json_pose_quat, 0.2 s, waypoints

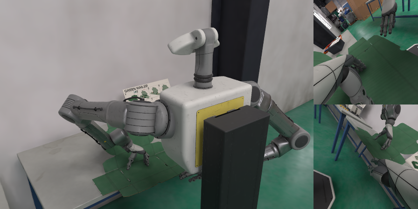R 227 -165 780, 1 1 -100, 82 58 1, 40, tips 30 104 101, 28 155 105, 5 165 110, -19 157 105. L 511 50 825, 0 11 -99, 0 99 11, 99, tips 9 7 134, 25 -108 135, 7 -109 135, -11 -109 131. Base. Camera -629 612 1726, 79 -48 -39, -53 -84 -3
{"right": {"position": [0.227, -0.165, 0.780], "rotation": [0.003, 0.460, 0.888, 0.006], "gripper": 0.040, "thumb": [0.030, 0.104, 0.101], "index": [0.028, 0.155, 0.105], "middle": [0.005, 0.165, 0.110], "ring": [-0.019, 0.157, 0.105]}, "left": {"position": [0.511, 0.050, 0.825], "rotation": [0.000, -0.001, 0.998, 0.055], "gripper": 0.099, "thumb": [0.009, 0.007, 0.134], "index": [0.025, -0.108, 0.135], "middle": [0.007, -0.109, 0.135], "ring": [-0.011, -0.109, 0.131]}, "base": [0.000, 0.000, 0.000]}

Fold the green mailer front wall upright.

{"right": {"position": [0.237, -0.170, 0.781], "rotation": [0.000, 0.449, 0.894, 0.000], "middle": [0.004, 0.165, 0.110], "ring": [-0.019, 0.156, 0.105]}, "left": {"position": [0.511, 0.051, 0.822], "rotation": [-0.001, -0.001, 0.998, 0.060], "thumb": [0.009, 0.006, 0.134], "index": [0.025, -0.108, 0.136], "middle": [0.006, -0.109, 0.136], "ring": [-0.011, -0.110, 0.131]}}
